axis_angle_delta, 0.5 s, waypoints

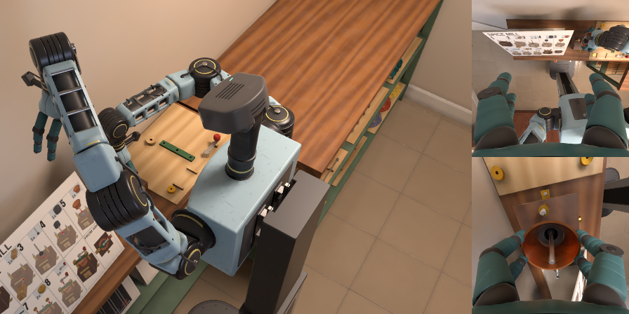R 449 -19 146, -1 0 -100, -98 18 1, 67, tips 19 -40 131, 19 43 131, -19 42 131, -19 -40 131. L 376 213 583, 0 0 -100, 0 -100 0, 112, tips 19 66 131, 19 -66 131, -19 -66 131, -19 66 131. Base. Camera -318 835 1572, 27 -59 -76, -85 -51 9

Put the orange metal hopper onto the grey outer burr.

right position: 0.0 -0.1 -1.2; rotation: 0.31 -0.95 0.00 0.4; gripper: 5.2; thumb: 0.0 1.0 -0.1; index: 0.0 -1.7 -0.1; middle: 0.0 -1.7 -0.1; ring: 0.0 1.6 -0.1
left position: 0.0 0.0 0.0; rotation: 0.02 1.00 -0.04 0.1
